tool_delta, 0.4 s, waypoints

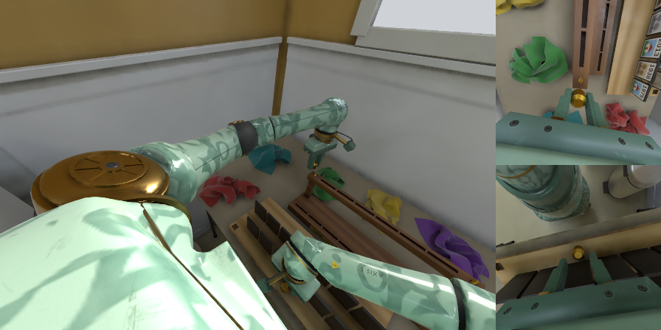R 111 570 128, 1 100 0, -62 1 79, 41. L 249 442 476, 0 100 -1, -88 -1 -47, 26. Base. Camera 1407, 0 68 73, 100 0 0

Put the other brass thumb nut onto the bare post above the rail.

R500500500 L499499501500499500474
